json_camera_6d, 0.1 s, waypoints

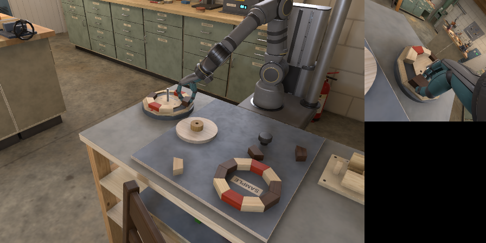R 17 -87 1017, -3 84 54, -94 -21 27, 23, tips 13 21 104, 17 56 105, 3 57 105. Base. Camera 535, 1 -84 -55
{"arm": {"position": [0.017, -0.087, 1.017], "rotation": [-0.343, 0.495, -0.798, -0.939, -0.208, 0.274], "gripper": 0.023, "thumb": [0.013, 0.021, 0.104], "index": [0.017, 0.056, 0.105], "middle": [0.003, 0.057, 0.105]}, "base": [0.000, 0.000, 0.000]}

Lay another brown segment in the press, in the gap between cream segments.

{"arm": {"position": [0.017, -0.086, 1.018], "rotation": [-0.344, 0.496, -0.798, -0.939, -0.209, 0.275], "gripper": 0.008, "thumb": [0.014, 0.039, 0.099], "index": [0.017, 0.043, 0.101], "middle": [0.003, 0.051, 0.103]}, "base": [0.001, 0.000, 0.000]}
